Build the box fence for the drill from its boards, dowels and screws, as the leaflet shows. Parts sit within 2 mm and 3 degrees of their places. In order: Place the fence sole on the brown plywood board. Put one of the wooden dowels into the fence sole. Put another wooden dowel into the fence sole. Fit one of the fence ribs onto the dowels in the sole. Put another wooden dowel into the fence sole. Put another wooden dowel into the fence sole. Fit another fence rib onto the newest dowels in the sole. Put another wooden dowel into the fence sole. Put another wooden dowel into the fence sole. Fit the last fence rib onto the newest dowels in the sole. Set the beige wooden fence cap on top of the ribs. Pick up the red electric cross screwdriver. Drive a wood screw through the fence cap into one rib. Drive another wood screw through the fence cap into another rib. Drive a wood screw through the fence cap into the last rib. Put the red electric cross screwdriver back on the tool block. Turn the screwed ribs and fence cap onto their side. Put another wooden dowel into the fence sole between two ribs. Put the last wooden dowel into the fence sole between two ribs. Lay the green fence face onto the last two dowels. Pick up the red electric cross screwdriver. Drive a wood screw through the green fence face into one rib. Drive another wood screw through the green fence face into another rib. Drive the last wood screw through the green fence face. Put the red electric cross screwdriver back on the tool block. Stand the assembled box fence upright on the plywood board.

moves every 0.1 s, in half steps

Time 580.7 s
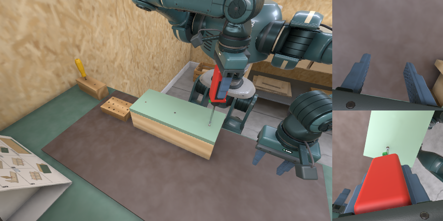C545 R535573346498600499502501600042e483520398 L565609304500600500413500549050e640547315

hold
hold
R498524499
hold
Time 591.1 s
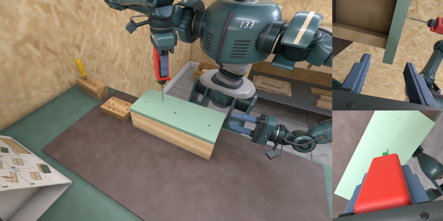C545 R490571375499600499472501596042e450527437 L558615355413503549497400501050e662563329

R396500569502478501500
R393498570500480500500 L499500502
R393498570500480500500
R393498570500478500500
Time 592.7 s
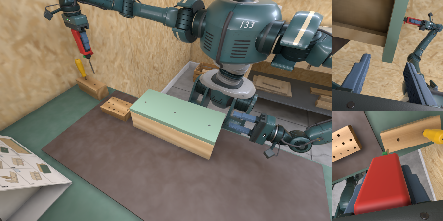C545 R404573432499600498423501563042e448547486 L558615356412500548500400500050e661563329

R458556523500492503500
R479554512
R492542504500498500500
R498522499
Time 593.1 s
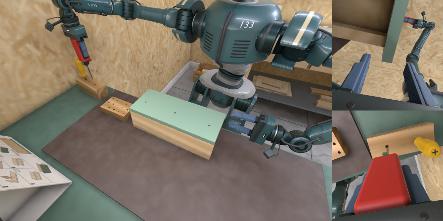C545 R396585437499600499419500559042e449549488 L558615356412500548500400500050e661563329

hold
hold
R501498498
hold
hold
R501498498
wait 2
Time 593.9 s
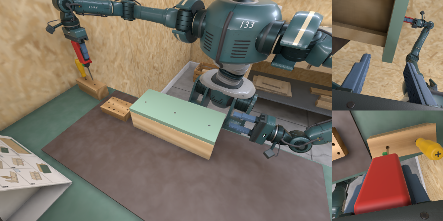C545 R396587437499600499419500559042e449550488 L558615356412500548500400500050e661564329

hold
R500500500 L495500504
R501504498 L490500507500502500500
R503512500 L478500513
R502518501 L466500519
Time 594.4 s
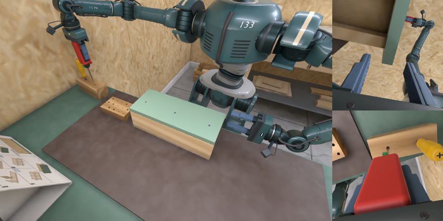C545 R396588436499600499419500559042e449550488 L555615358413500549500400500050e659565327

R502522501 L454500525
R500524500 L450500527
R500528500 L450500527
R500534500 L452500527
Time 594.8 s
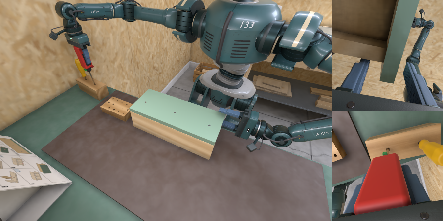C545 R396593437499600499419500559042e449551489 L546615363413500549500400499050e652570322

R502540501 L466500519
R500546500499500502500 L479500512e478508489
R500544500 L491500506
R501538498 L497500500500500500460
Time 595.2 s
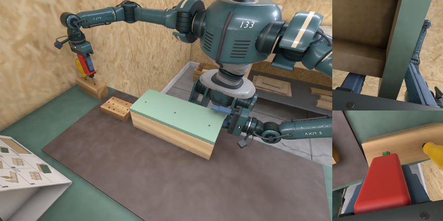C545 R396603437499600499419500559042e449553490 L539615367413500549500400500050e647572320

R501526498 L500500500500500500460
R501516498500500500528 L501500498500500500460
R500508500 L500500500500500500461
R500502500
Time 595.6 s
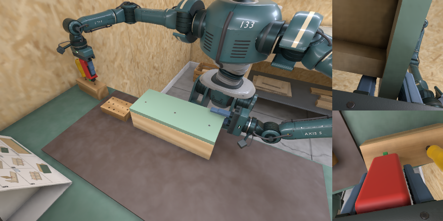C545 R396607436499600499419499559048e449554490 L540615367413500549500400499025e647572320

L500500500
hold
hold
R500500500
hold
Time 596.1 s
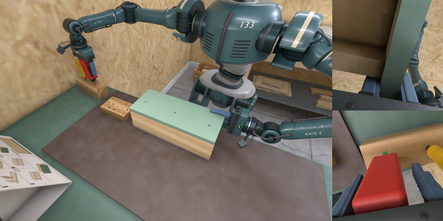C545 R396608437499600499419500559070e449554490 L539615366413499549500400499018e647572320

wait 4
R499500502
hold
hold
hold
R500486500 L498494496505500496500
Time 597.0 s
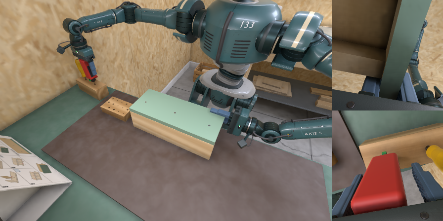C545 R396608437499600499419500559070e449554490 L539615366413499549500400499018e647572320

R500470500 L494486488510500493500
R500446500e503486500 L486472475521500488500
R501430498e501480496 L481460466530500483500
R503418500 L475456456536498479500
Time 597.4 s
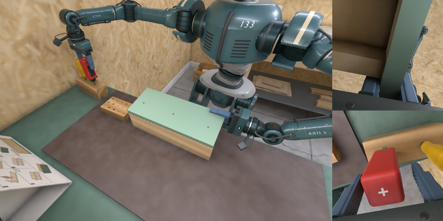C545 R396597437499600499419500559070e449551490 L537610362413500550492401486018e646569319

R509418504500500500500 L473456452538498479500
R525426516 L471460448538498479500
R544440525 L469466447538498479500
R564454538 L469472444538498479500
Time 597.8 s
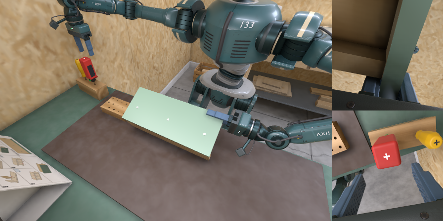C545 R401582440498600498419500559070e451550493 L531602352414500550476412459018e643563316

R575466543 L471478446536498479500e474472485
R559480534 L479486462525498486500
R534490518 L490492477513498492500
R518496509 L492496484509498494500
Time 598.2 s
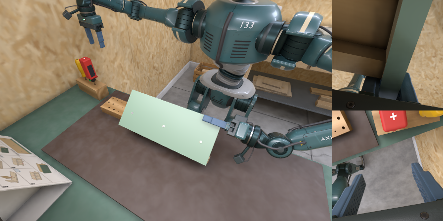C545 R413577447498600498419499559070e456553501 L527599343414500550467425443018e638559314

R516496509 L494496485509498494500
R516496509 L495496486508498496500
R517496508 L494496485508498496500
R517498508 L494496485508498496500
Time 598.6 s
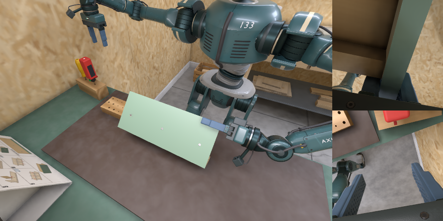C545 R416576448499600498419500559070e457554503 L525598340414500550464430438018e636558313

R517496510e509500512 L495496486508498496500
R517494510e510498513 L490498477513498492500e495504496
R519492512 L480498460525498486500
R517496510 L473502445534498481500
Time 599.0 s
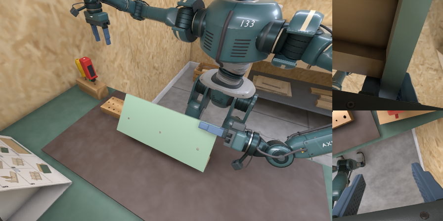C545 R419575450498600499419500559070e459554506 L523598336414500550461438432018e633557312

R511498506 L471506441538498479500
L471510441538498479500e463508490
L473516442537498480500
L475518446534498481500
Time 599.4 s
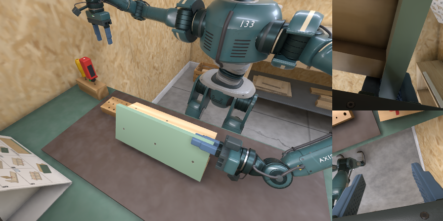C545 R421575451499600499419500559070e460555507 L515601323413500550452470417018e624558309

L479518454530498483500
L484516461525498486500
R502498501e500496500 L489512472517498490500e480514497
Re502494501 L491508478513500492500e487514498
